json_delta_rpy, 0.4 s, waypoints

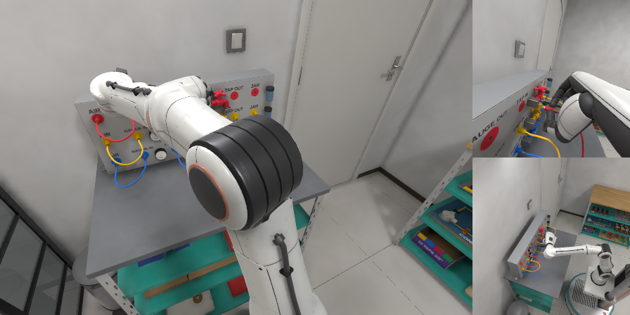R 701 -40 248, 46 -41 -79, -4 -90 44, 0, tips 25 52 154, 26 79 156, 9 64 89, -15 61 80, -31 60 72. Base. Head -23 38. Camera 21 123 586, 72 -31 -62, -40 -92 0

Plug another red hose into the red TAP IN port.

{"arm": {"position": {"x": 41.3, "y": -5.8, "z": -16.3}, "rotation": {"roll": -7.8, "pitch": -0.1, "yaw": 1.9}, "thumb": {"thumb_x": 0.9, "thumb_y": 12.3, "thumb_z": -5.5}, "index": {"index_x": 2.1, "index_y": -12.3, "index_z": -6.5}, "middle": {"middle_x": 0.0, "middle_y": -0.3, "middle_z": 0.7}, "ring": {"ring_x": -0.4, "ring_y": 0.4, "ring_z": -0.2}, "little": {"little_x": 0.7, "little_y": -0.2, "little_z": 0.5}}, "base": {"forward": 0.0, "left": 0.1, "turn_left": 0.0}}
